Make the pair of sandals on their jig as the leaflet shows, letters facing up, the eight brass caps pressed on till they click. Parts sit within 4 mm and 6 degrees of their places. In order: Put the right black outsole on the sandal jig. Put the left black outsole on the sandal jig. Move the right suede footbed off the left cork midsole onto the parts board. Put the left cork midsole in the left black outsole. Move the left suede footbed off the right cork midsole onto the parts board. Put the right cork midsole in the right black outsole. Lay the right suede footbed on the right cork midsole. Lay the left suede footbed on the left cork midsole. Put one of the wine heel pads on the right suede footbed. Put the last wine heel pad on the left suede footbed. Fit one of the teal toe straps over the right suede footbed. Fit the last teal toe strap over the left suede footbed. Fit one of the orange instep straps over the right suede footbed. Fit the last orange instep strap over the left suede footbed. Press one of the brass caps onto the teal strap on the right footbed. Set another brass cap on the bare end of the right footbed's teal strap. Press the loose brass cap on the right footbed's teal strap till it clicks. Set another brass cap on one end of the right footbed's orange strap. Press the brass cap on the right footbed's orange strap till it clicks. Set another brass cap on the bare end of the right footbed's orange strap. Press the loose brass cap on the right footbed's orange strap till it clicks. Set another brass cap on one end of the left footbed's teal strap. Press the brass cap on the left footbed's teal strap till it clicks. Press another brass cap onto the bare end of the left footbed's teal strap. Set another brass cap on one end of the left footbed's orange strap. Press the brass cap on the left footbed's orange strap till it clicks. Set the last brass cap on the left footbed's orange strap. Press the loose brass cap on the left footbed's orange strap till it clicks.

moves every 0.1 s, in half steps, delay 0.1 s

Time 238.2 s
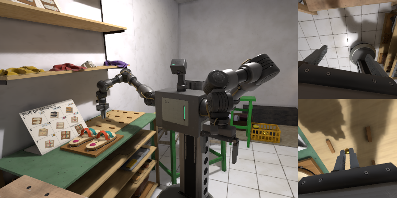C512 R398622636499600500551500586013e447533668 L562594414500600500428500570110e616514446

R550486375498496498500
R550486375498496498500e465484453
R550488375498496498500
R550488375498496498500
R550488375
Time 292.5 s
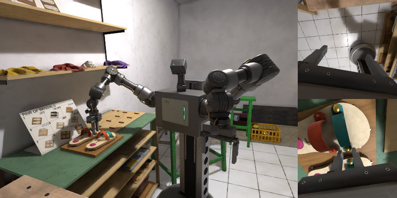C512 R398624568500600500543500590026e425525617 L562594414500600500428500570110e616514446

hold
hold
R500500500500498500474
hold
hold
hold
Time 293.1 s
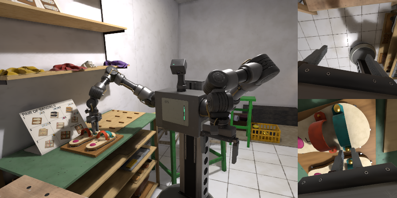C512 R398624568500600500543500590008e425525617 L562594414500600500428500570110e616514446

hold
hold
hold
R500506500
R500512500
hold
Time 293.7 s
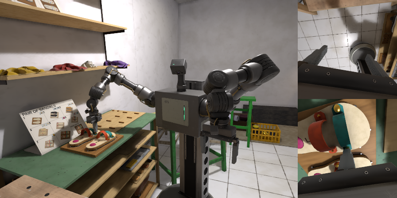C512 R398625568500600500543500591000e425525617 L562594414500600500428500570110e616514446

hold
R500512500
R500518500
R500526500
R500532502
R500534502
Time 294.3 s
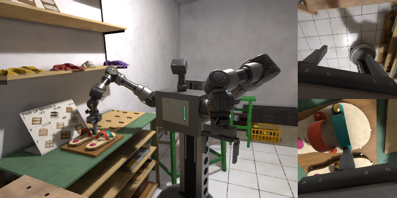C512 R398625568498600500543501590000e424525617 L563594414500600500428500570110e616514446

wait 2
R500538502
R500542502
hold
R500542502499500494500
hold
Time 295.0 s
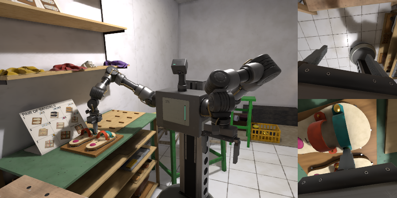C512 R398625568497600500543501590000e424526617 L563594414499600500428500570110e616514445

hold
R500516502
R500494502
R500490502
R498490502500500498526
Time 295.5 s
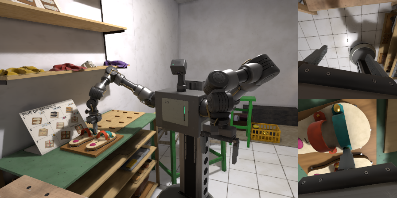C512 R398624568500600500542500591000e425525617 L562594414500600500428500570110e616514446

R502494500500500500500
hold
hold
hold
hold
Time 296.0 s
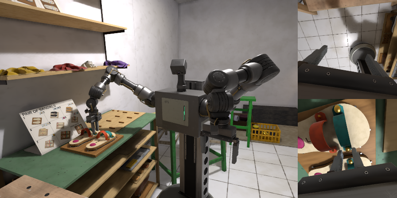C512 R398624568500600500543500590026e425524617 L562594414500600500428500570110e616514446

R500502500
R500514500
R500524500
R500522502
hold
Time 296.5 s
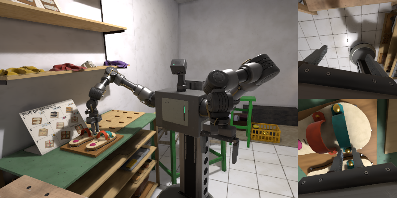C512 R398627568500600500543500590026e424526617 L562594414500600500428500570110e616514446

hold
R502500500500500500474
hold
hold
hold
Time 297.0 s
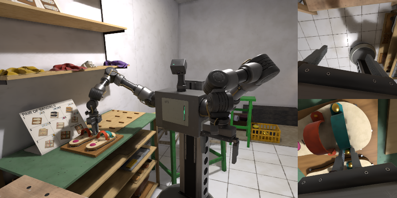C512 R398627569500600500543500590013e424526617 L562594414500600500428500570110e616514446

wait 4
R498496498
R498492498
hold
hold
R500498500
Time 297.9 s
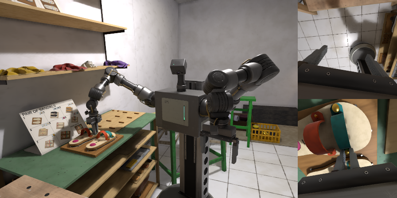C512 R398626568501600500543499590013e424526617 L562594414500600500428500570110e616514446

hold
hold
R500504500
R500508500
R500508500
hold
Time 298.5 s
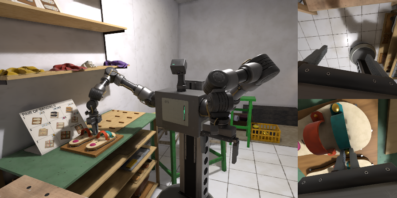C512 R398627568500600500543500590013e424526617 L562594414500600500428500570110e616514446

hold
R500508500
R500514500
R500520500
R500526500
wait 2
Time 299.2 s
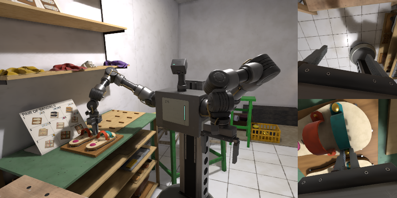C512 R398628568499600500543500590013e424527616 L562594414500600500428500570110e616514446

hold
R498510502
R498502502500500498513
R500500502
hold
R500498500
